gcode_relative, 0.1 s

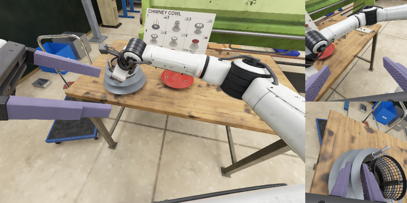R 651 113 107, 55 46 -70, 83 -40 39, 25. L 348 79 298, 21 -83 -52, -95 -29 8, 128. Base. Camera 147 -10 475, 64 -8 -76, -13 -99 0

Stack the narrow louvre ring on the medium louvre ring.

T1 G91 G1 X0.0 Y0.0 Z0.0 A0.0 B0.0 C0.0 S35.8
